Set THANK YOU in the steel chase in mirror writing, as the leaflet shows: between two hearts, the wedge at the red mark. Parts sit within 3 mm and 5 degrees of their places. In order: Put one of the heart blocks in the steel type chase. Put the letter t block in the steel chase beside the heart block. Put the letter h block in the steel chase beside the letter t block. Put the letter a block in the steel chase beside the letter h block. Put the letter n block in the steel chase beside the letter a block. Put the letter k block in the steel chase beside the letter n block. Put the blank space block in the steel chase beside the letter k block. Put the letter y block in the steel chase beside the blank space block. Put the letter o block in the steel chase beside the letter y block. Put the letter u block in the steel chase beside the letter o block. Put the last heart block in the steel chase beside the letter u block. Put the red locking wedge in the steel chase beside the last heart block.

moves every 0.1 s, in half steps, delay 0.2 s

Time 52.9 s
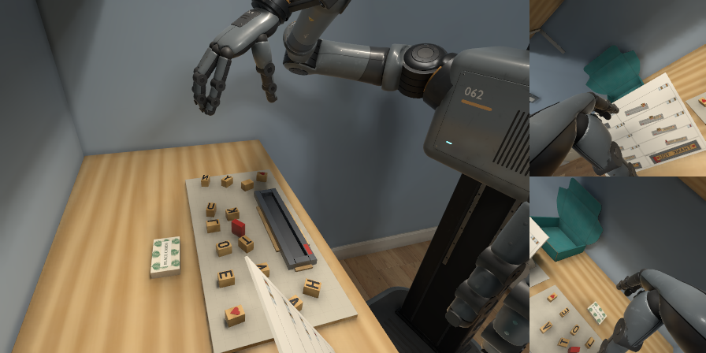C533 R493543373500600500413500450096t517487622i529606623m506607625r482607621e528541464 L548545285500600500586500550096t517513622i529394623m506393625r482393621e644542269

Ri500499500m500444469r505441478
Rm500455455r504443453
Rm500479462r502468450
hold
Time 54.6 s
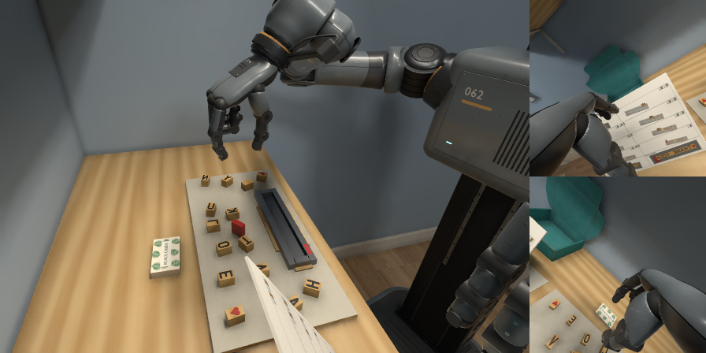C533 R492560359501600500408501460027t517515624i526574625m506544575r487540567e524548453 L548545285500600500586500550096t517513622i529394623m506393625r482393621e644542269

R500582455501512501500t500504500m500500501
R501582453501510501500m500500501r500500501e500528460
R500586452499510501500e503530460
R499586453499512501500e506534457
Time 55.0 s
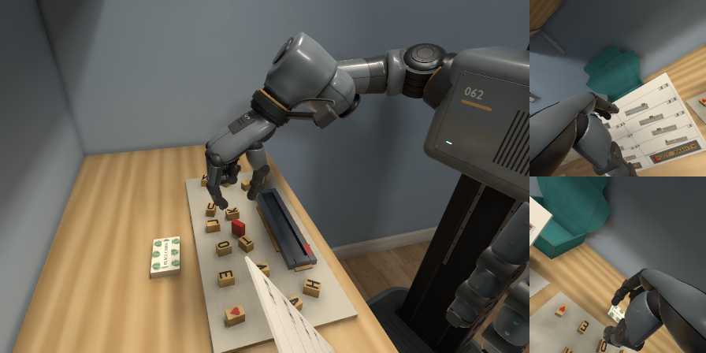C533 R492577349500600501405500468022t517519623i526571625m506544574r487540566e524556444 L548545285500600500586500550096t517513622i529394623m506393625r482393621e644542269

R500588455500512500500e510536455
R500590455500510500500e513536455
R499584456499508501500e514534457
R499572465499508501500e513528464
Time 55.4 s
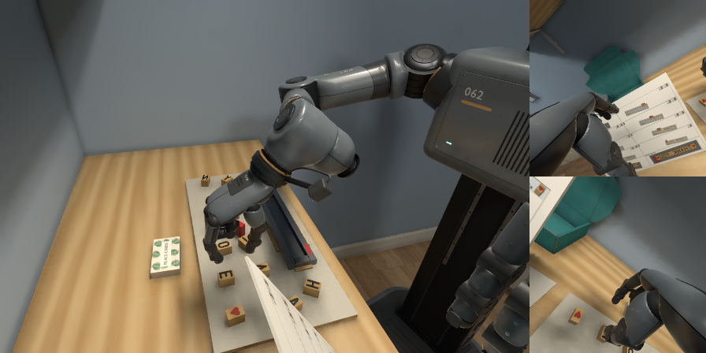C533 R492596338500600501403501477022t517520624i526572625m506544575r487540567e525563434 L548545285500600500586500550096t517513622i529394623m506393625r482393621e644542269

R500552476499506501500
R499528486499504501500
R500512494
hold
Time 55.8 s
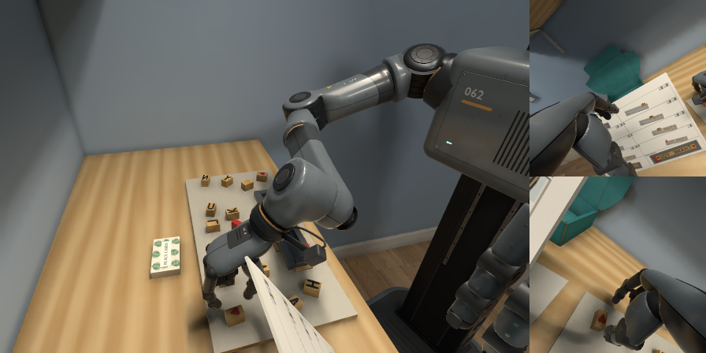C533 R491612330500600501402500482022t517520624i526572625m506544575r487540567e528569426 L548545284500600500586500550096t517513622i529394623m506393625r482393621e644542269

hold
hold
hold
R504504501
R509508502499500499500
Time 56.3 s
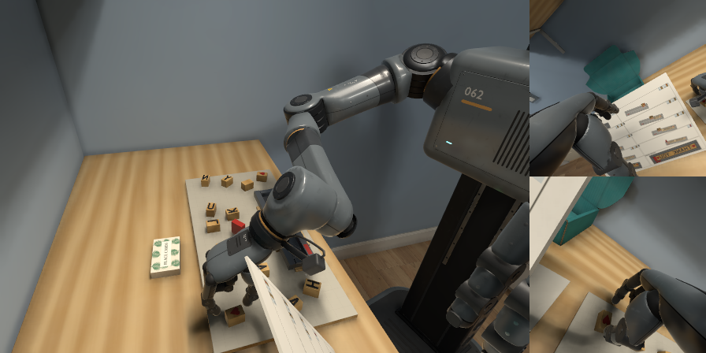C533 R491614330500600500401500483022t517520624i526572625m506544575r487540567e528569425 L548545285500600500586500550096t517513622i529394623m506393625r482393621e644542269

R506514502
R501518501
R501518501
R500516500t500503500i500497500
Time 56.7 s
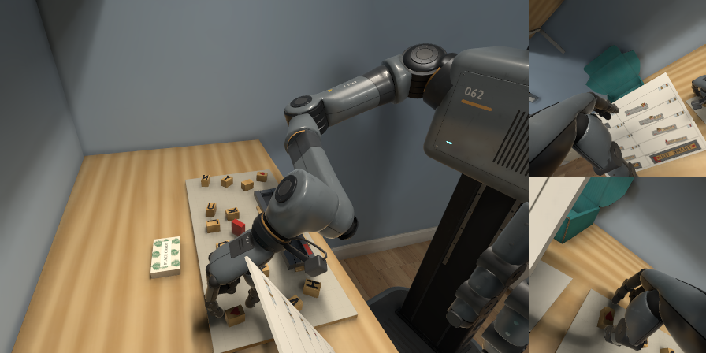C533 R492616330500600500401500483022t517520624i526572625m506544575r487540567e529571425 L548545285500600500586500550096t517513622i529394623m506393625r482393621e644542269

R500510500t500506500i499494500
R500506500
Rt500505500i499494500
R501500501t501501500i500497499
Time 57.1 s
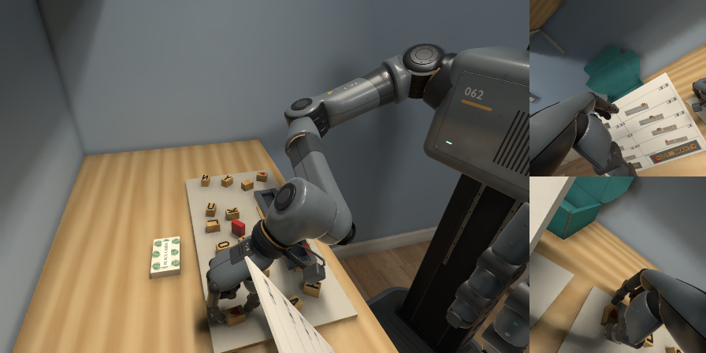C533 R492619330500600500401500483016t517524624i525568625m506544575r487540567e529572425 L548545285500600500586500550096t517513622i529394623m506393625r482393621e644542269

R504488511499490501500t501505499i500494498m500500499r500500499
R504476525499476501500t501509498i499491497m500500497r500500497
R507466543500458500500t501511497i499490497e485474577
R510460562500440500500i499490497m500500497r500500497
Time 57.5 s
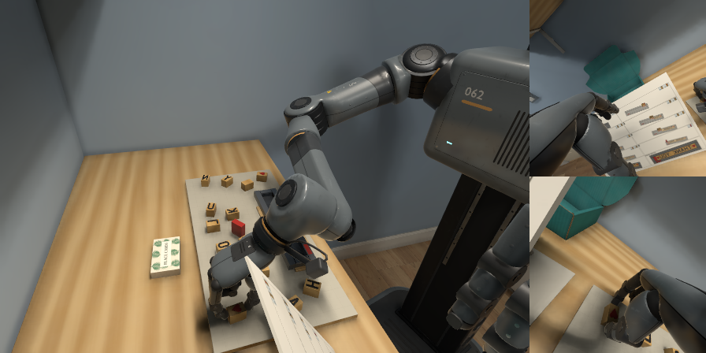C533 R493618331499600499403499477014t517524624i525566625m506544574r487540566e529572427 L548545284500600500586500550096t517513622i529394623m506393625r482393621e644542269

R512470574500426500500m500500497r500500497
R514484581501418499500t502510498m500500497r500500497
R515494583501416499500m500500497r500500497
R514498584500416500500
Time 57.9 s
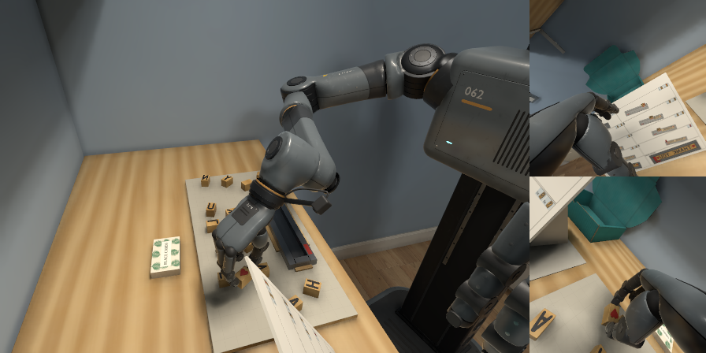C533 R495611346499600500424499435013t516525623i525566625m506544570r487540562e527565449 L548545285500600500587500550096t517513622i529394623m506393625r482393621e644542269

R514498581500418500500m500500497r500501497
R512498577501422499500
R512498577500424497500m500500497r500501498
R512498574500424497500
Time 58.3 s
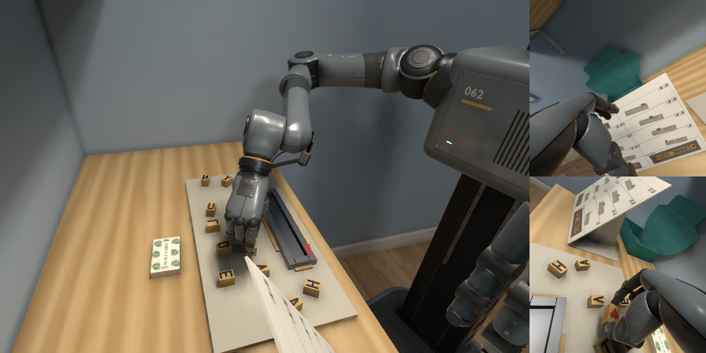C533 R499611364498600500477500403013t516525623i525566625m506544567r487541558e532553470 L548544285500600500587500550096t517513622i529394623m506393625r482393621e644542269

R513500576501420499500
R515500580501416499500m500501499r500501499
R515498583500414497500
R515498583500416497500e499498499
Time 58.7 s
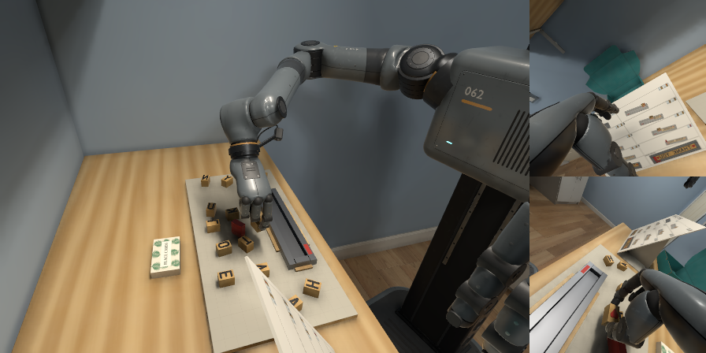C533 R501611381498600500536501407013t516525623i525566625m506544564r487542557e535547477 L548545285500600500586500550096t517513622i529394623m506393625r482393621e644542269

R515500583501416499500e495496493
R515500583504414498500
R515500580504418498500
R515502574503424500500
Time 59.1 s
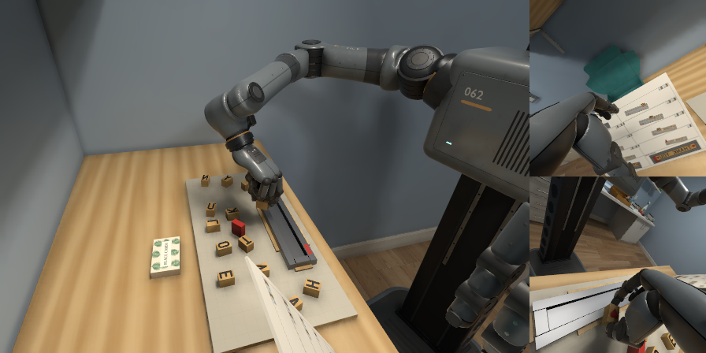C533 R505611399498600498585501447014t516525623i525566625m506545564r486543556e535547478 L548544285500600500586500550096t517513622i529394623m506393625r482393621e644542269

R511506560503440500500
R508510542503458497500
R504508522503476497500
hold
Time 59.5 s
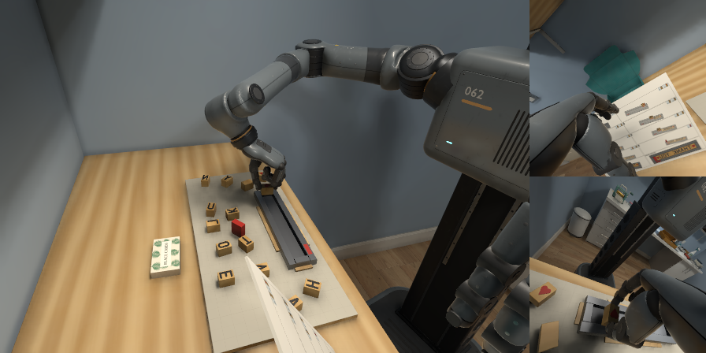C533 R508612414499600499600501495014t516525623i525566625m506545564r486543556e536547479 L548545285500600500586500550096t517513622i529394623m506393625r482393621e644542269

R501502501501498501500
R500500500
hold
R501504501
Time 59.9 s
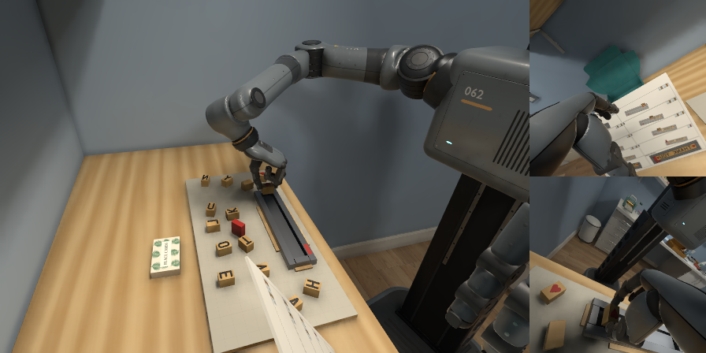C533 R508613415499600499600501502014t516525623i525566625m506545564r486543556e536547479 L548545284500600500586500550096t517513622i529394623m506393625r482393621e644542269

R504514501500498500500
R504518501
R503520500
R499516501
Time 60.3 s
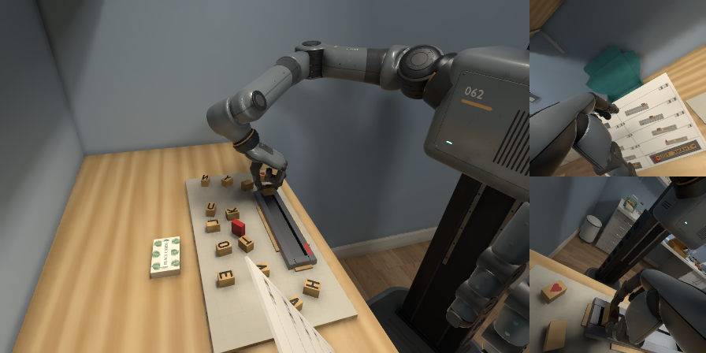C533 R508614415499600500600501503014t516525623i525566625m506545564r486543556e536548479 L548545285500600500586500550096t517513622i529394623m506393625r482393621e644542269

R499510501t503510498
R500506503t502505499i500495499
Rt499500500i500501500
R500502500t499499500
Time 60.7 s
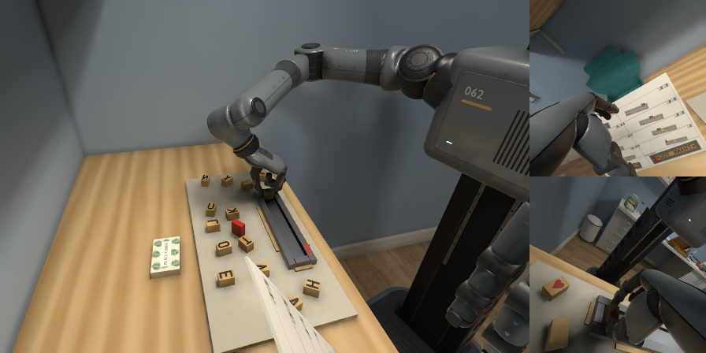C533 R508618416499600500600501503014t516525623i525566625m506545564r486543556e536549478 L548545285500600500586500550096t517513622i529394623m506393625r482393621e644542269

Rt500498500i500501500
Rt500498500i500502500
Rt500497500i500503500
Rt500497500i500504500
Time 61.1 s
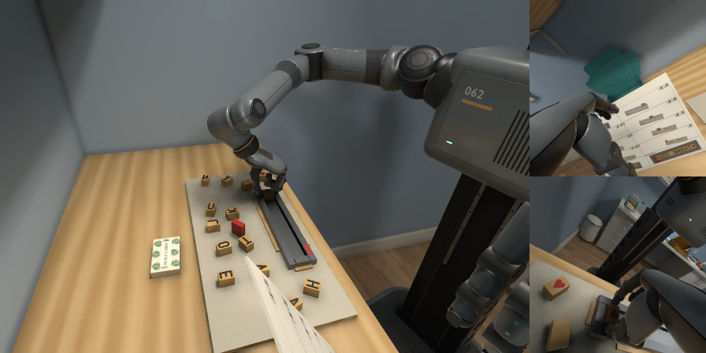C533 R508618416499600500600501503017t516523623i525568625m506545564r486543556e536549478 L548545285500600500586500550096t517513622i529394623m506393625r482393621e644542269

Rt500498500
R500492500i500503500
R500482500
R498470493503506500500t501500500m500499504r500499504
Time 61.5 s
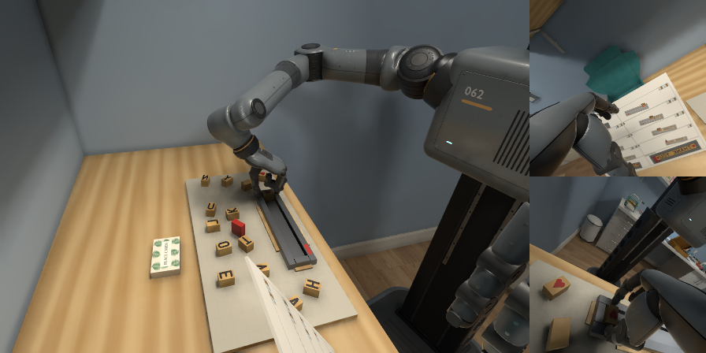C533 R508618416499600500600501503021t516520623i526571625m506545564r486543556e536549478 L548545285500600500586500550096t517513622i529394623m506393625r482393621e644542269

R494460479504514501500m500500506r500499505
R486466456509528502500m500500506r500499505e484494478
R479486433513542501500m500500506r500499505e475508459
R471498415514554499500m500499505r500499505e470520444
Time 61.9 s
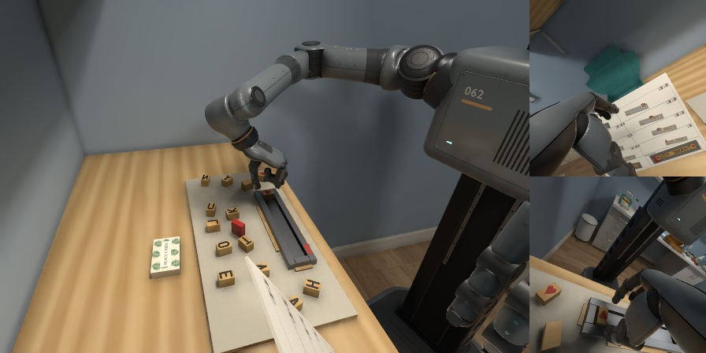C533 R507611413499600502600502495022t516520623i526573625m506545568r487542561e536548478 L548544285500600500586500550096t517513622i529394623m506393625r482393621e644542269

R467502404517562499500
R465502400518564497500m500500502
R465500400518566495500r500500501
R466502403517564493500
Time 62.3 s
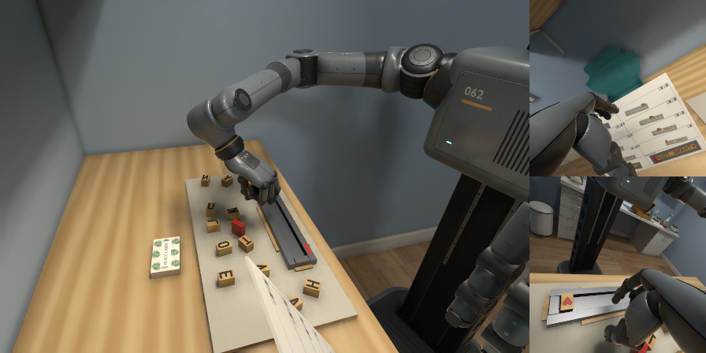C533 R501610394503599515589504455021t516520623i526573625m506544574r487540566e529551466 L548545285500600500586500550096t517513622i529394623m506393625r482393621e644542269

R467506410514560493500
R474512429508548494500
R483518456505532497500
R490520478503518497500
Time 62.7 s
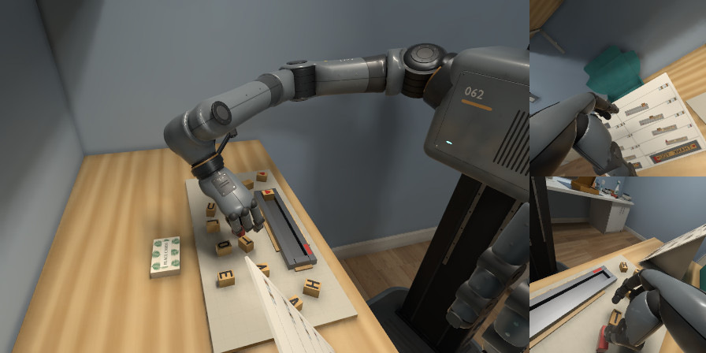C533 R494611373518596522560507420021t516520623i526573625m506544575r487540567e524555449 L548545284500600500586500550096t517513622i529394623m506393625r482393621e644542269

R495516493500506500500
R499510499
hold
hold
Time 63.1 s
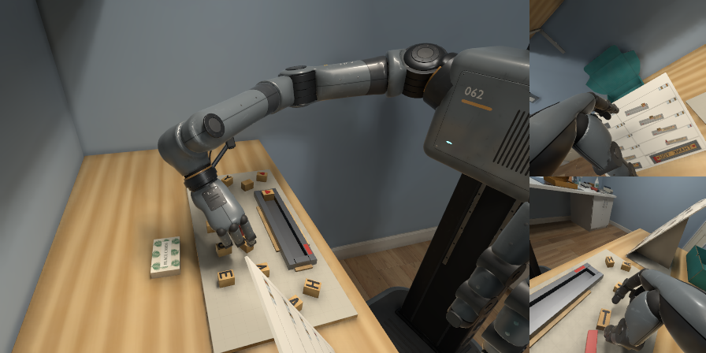C533 R493614369523595522550508414021t516520623i526573625m506544575r487540567e524557444 L548545285500600500586500550096t517513622i529394623m506393625r482393621e644542269

hold
hold
R504510504e499496504
R507518507500502500500
R506520505
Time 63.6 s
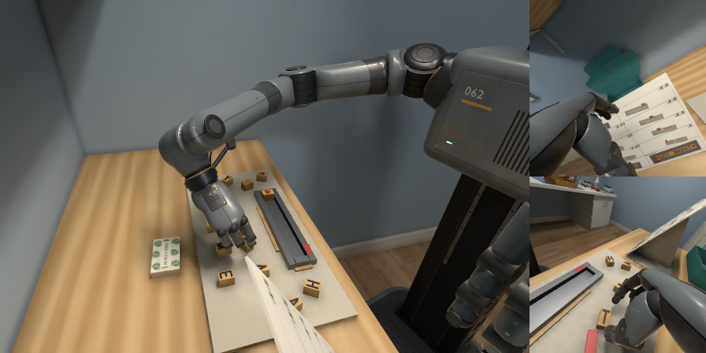C533 R493615369522595522550508414021t516520623i526573625m506544575r487540567e524557444 L548545285500600500586500550096t517513622i529394623m506393625r482393621e644542269

R503520505t500502500i500498500
R501516501t500504500i499496500
R500510500
Rt500503500i499496500
